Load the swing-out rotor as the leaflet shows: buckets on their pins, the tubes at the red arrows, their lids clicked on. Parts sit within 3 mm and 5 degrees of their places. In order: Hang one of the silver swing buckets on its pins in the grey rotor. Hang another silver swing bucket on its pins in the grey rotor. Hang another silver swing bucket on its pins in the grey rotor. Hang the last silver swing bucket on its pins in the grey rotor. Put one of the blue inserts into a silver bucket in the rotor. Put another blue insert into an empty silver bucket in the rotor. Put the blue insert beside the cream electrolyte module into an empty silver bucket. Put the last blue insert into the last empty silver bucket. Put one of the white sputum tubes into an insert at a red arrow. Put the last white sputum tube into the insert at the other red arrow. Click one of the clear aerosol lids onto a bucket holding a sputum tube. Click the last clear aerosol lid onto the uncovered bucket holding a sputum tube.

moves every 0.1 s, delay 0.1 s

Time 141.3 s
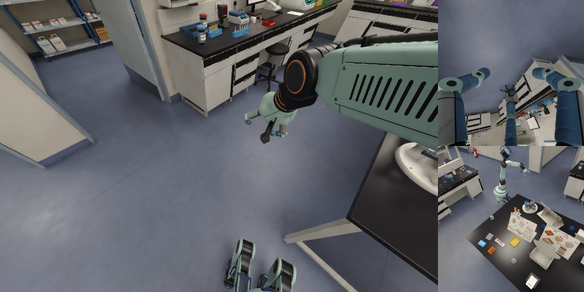C553 R539583338498587549445458572081t500452647i542525646m458524647e555507225 E523553

B498517501
B499515501
B499512501
B499510500
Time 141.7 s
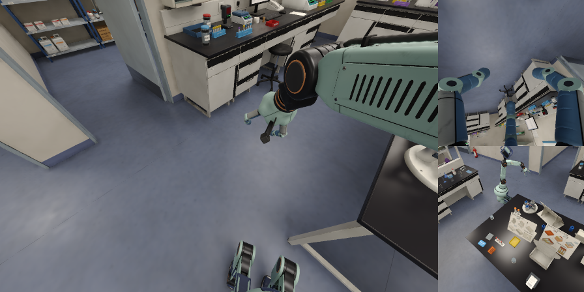C553 R539583338498587549445458572081t500452647i542525646m458524647e555507225 E523553

B499508500
B499506500
hold
B501501500
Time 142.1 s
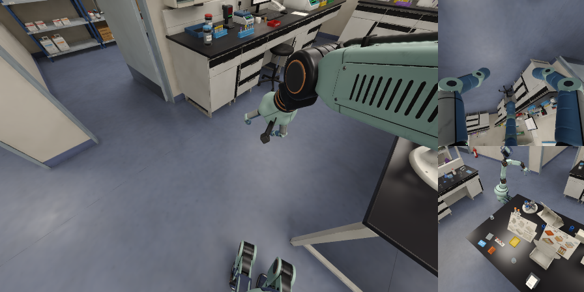C553 R539583338498587549445458572081t500452647i542525646m458524647e555507224 E523553

B504501498
B508503495
B514505493
B519506490
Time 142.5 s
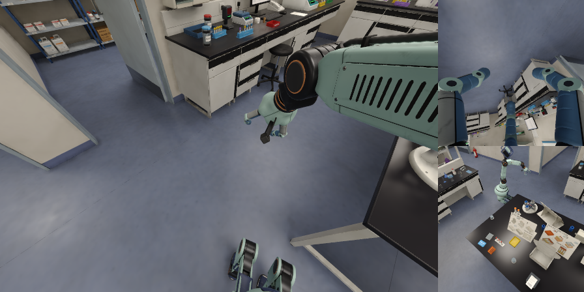C553 R539582338498587550445458572081t500452647i542525646m458524647e555507225 E523553

B524507487
B529508484
B535510481
R500501502500499500500 B539511479
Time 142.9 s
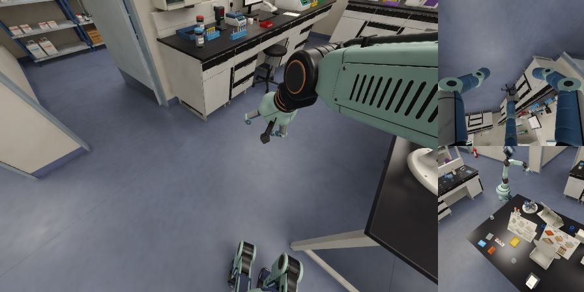C553 R539582338498587550445458572081t500452647i542525646m458524647e555507225 E523553

B543513477
B547514475
B550514473
B554515470
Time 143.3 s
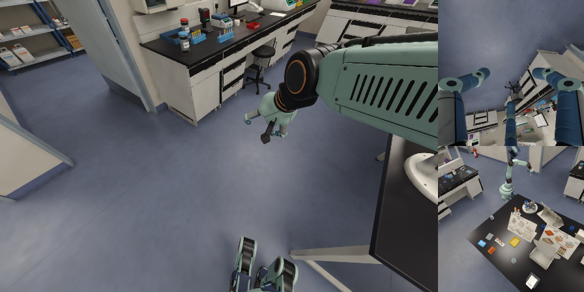C553 R539583338497587550444458571081t500452647i542525646m458524647e555507225 E523553

B557516468
B560516468
B563517466
B564518465
